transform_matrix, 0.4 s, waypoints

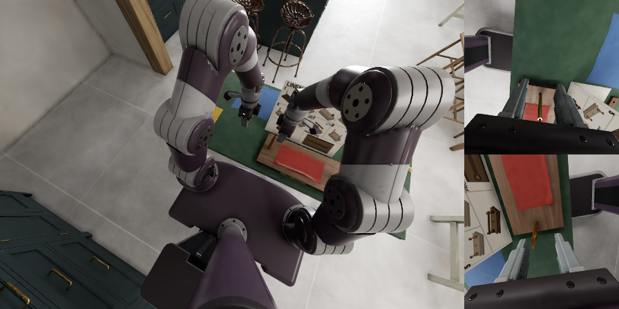R 383 -24 247, 0 -2 -100, -100 -1 0, 44. L 382 147 251, 0 -1 -100, 100 1 0, 44. Base. Camera -8 26 854, 32 16 -93, 45 -89 0
right matrix: 0.008 -1.000 -0.004 0.383 -1.000 -0.008 -0.017 -0.024 0.017 0.005 -1.000 0.247; gripper: 0.044
left matrix: -0.008 1.000 0.005 0.382 1.000 0.008 -0.013 0.147 -0.013 0.005 -1.000 0.251; gripper: 0.044
base: 0.000 0.000 0.000

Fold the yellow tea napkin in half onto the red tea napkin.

right matrix: 0.008 -1.000 -0.004 0.401 -1.000 -0.008 -0.007 0.128 0.007 0.004 -1.000 0.249
left matrix: -0.009 1.000 0.007 0.402 1.000 0.009 0.000 0.300 0.000 0.007 -1.000 0.255
